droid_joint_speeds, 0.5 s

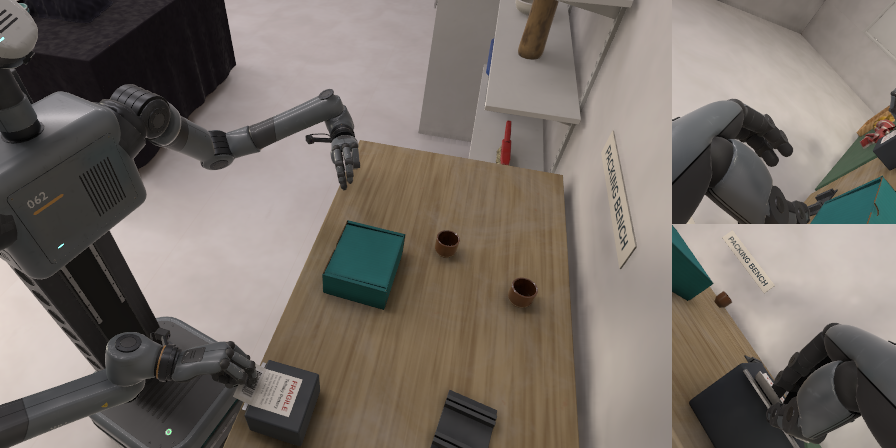R joints 29 61 -73 118 -49 -39 92, 517 -50 91, 65 15 -74, 57 55 61, 3, tips 17 35 124, 24 56 125, 6 53 123, -13 40 66. L joints -5 35 46 91 123 -92 -70, 444 458 182, 51 -64 -57, -33 47 -82, 48, tips 16 -15 124, 26 -79 125, 6 -79 125, -13 -40 66. Torso joints 649. Base. Camera 871 -308 941, -35 60 -72, 86 50 0

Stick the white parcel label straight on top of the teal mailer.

[0.03, 0.04, 0.02, 0.08, 0.09, 0.00, -0.05, 1.00, 0.001, 0.010, -0.005, 0.000, -0.006, -0.002, 0.000, -0.005, -0.001, 0.000, 0.000, -0.009, 0.11, 0.15, -0.13, -0.10, -0.14, -0.02, 0.01, 0.64, 0.001, -0.014, -0.001, -0.001, 0.014, 0.001, 0.000, 0.012, -0.001, 0.000, 0.000, 0.000, 0.000, 0.000, 0.000, 0.000]
